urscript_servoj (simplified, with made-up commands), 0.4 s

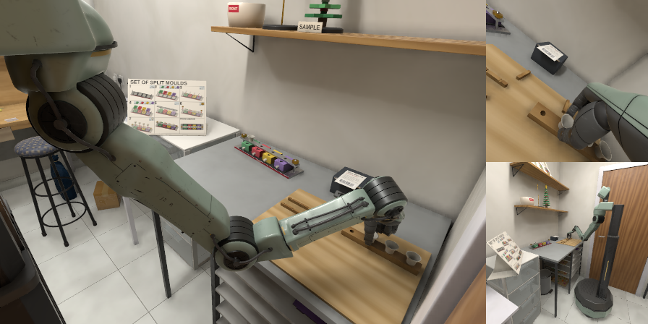R joints 43 35 84 26 -87 -36, 639 -379 45, 5 -1 -100, 100 -1 5, 6, tips 19 39 149, 21 76 150, 8 53 85, -13 49 75. Torso joints 594. Base. Camera -47 -487 594, 65 59 -48, 69 -72 3
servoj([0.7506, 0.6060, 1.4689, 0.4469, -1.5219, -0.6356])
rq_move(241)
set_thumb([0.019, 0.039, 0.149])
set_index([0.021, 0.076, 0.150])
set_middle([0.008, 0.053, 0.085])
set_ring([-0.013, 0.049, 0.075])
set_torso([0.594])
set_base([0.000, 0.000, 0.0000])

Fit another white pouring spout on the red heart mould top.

servoj([0.7502, 0.6251, 1.4974, 0.4466, -1.5641, -0.6148])
rq_move(255)
set_thumb([0.020, 0.047, 0.147])
set_index([0.021, 0.069, 0.149])
set_middle([0.008, 0.053, 0.079])
set_ring([-0.013, 0.049, 0.071])
set_base([0.000, 0.000, 0.0001])
